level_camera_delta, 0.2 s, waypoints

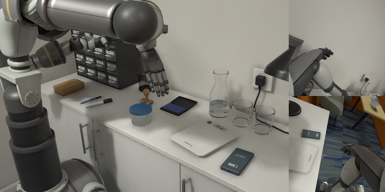R 24 380 948, 3 93 36, 31 34 -89, 81, tips 13 -25 94, 18 105 93, 3 107 93, -11 107 91, -25 102 73. L -138 359 1398, 82 21 -53, -57 30 -77, 81, tips 12 25 94, 18 -105 94, 3 -108 93, -11 -107 91, -25 -101 75. Camera 658, -2 41 91, 100 5 0

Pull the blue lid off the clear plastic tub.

R489532515522482511500t500504502i500497502m500499500r500500500l500500500 L507518479505506505500t500503498i500499500m500501500r500500500l500499498
